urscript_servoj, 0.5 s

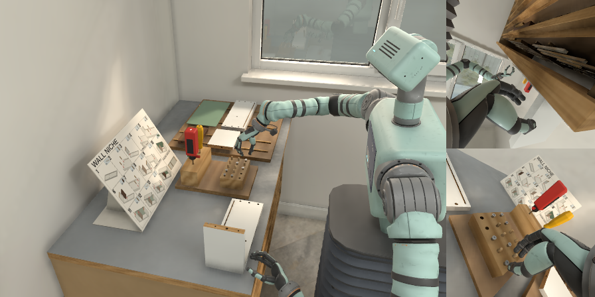R joints 29 64 -26 105 77 -69 35, 506 -316 107, 0 0 -100, 94 33 0, 19, tips 13 23 105, 20 55 105, 5 56 105. L joints -6 43 -38 101 10 45 -107, 384 193 51, 96 -3 29, 3 100 1, 39, tips 12 -14 104, 20 -65 105, 6 -65 105. Torso joints 273. Base. Camera 268 936 912, 22 -82 -52, -97 -25 -2
servoj([0.5024, 1.1183, -0.4461, 1.8352, 1.3442, -1.2025, 0.6121]) # right
rq_move(194) # right
set_thumb([0.013, 0.023, 0.105]) # right
set_index([0.020, 0.055, 0.105]) # right
set_middle([0.005, 0.056, 0.105]) # right
servoj([-0.1058, 0.7519, -0.6587, 1.7568, 0.1786, 0.7817, -1.8751]) # left
rq_move(132) # left
set_thumb([0.012, -0.014, 0.104]) # left
set_index([0.020, -0.065, 0.105]) # left
set_middle([0.006, -0.065, 0.105]) # left
set_torso([0.273])
set_base([0.000, 0.000, 0.0000])

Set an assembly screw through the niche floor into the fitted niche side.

servoj([0.5016, 1.1190, -0.4456, 1.8364, 1.3443, -1.2023, 0.6126]) # right
rq_move(193) # right
servoj([-0.0952, 0.7474, -0.6582, 1.7619, 0.1866, 0.7596, -1.8670]) # left
rq_move(131) # left
set_thumb([0.013, -0.013, 0.104]) # left
set_base([0.000, 0.000, 0.0001])
